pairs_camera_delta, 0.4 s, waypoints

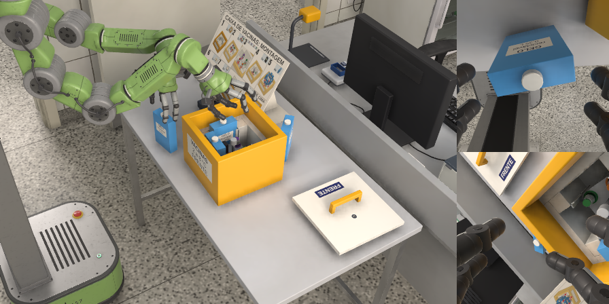R 28 -133 1653, 59 57 58, -78 21 59, 69, tips 18 -31 146, 18 54 146, -18 20 147, -18 -53 147. L -221 -147 1889, -11 77 63, 45 60 -66, 101, tips 18 58 147, 18 -58 147, -18 -58 147, -18 58 147. Base. Camera 1355, 1 -73 -68

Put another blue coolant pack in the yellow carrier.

R: position x=-2 y=-2 z=+0 rotation rx=+0.0 ry=+0.0 rz=-0.1 grip=-1 thumb thumb_x=+0 thumb_y=+0 thumb_z=+0 index index_x=+0 index_y=+0 index_z=+0 middle middle_x=+0 middle_y=-1 middle_z=-1 ring ring_x=+0 ring_y=+0 ring_z=+0 | L: position x=-1 y=+1 z=+2 rotation rx=-0.3 ry=+0.2 rz=-0.7 grip=+1 thumb thumb_x=+0 thumb_y=+0 thumb_z=+0 index index_x=+0 index_y=+0 index_z=+0 middle middle_x=+0 middle_y=+0 middle_z=+0 ring ring_x=+0 ring_y=+0 ring_z=+0 | base forward=+0 left=+0 turn_left=+0.0
